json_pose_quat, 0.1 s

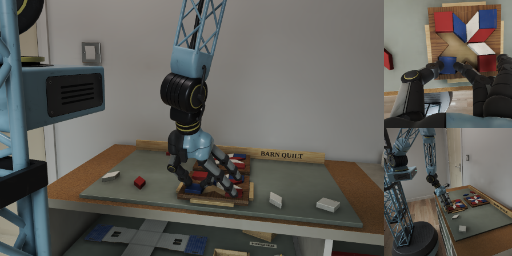R 475 -205 56, 40 0 -92, 1 -100 0, 21, tips 0 -21 176, 30 113 166, 0 23 178, -30 112 166. Camera -352 -446 391, 93 29 -21, 30 -95 2
{"arm": {"position": [0.475, -0.205, 0.056], "rotation": [0.001, 0.979, 0.005, 0.205], "gripper": 0.021, "thumb": [0.000, -0.021, 0.176], "index": [0.030, 0.113, 0.166], "middle": [0.000, 0.023, 0.178], "ring": [-0.030, 0.112, 0.166]}}

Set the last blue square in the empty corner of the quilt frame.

{"arm": {"position": [0.473, -0.204, 0.055], "rotation": [-0.006, 0.978, 0.040, 0.204], "gripper": 0.006, "thumb": [0.000, -0.020, 0.175], "index": [0.030, 0.114, 0.166], "middle": [0.000, 0.019, 0.177], "ring": [-0.030, 0.113, 0.166]}}
